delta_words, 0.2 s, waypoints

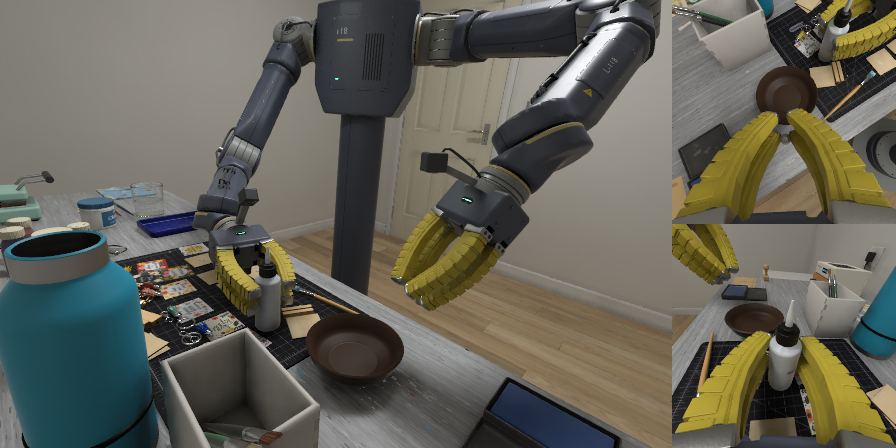R -77 245 405, 56 23 -80, -82 0 -57, 33. L 107 201 361, -59 79 -18, -30 -1 95, 10. Camera 301, 2 31 95, 100 -6 0

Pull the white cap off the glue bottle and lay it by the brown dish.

R right 0 close 6 L right 23 down 39 near 6 ccw 2 close 3
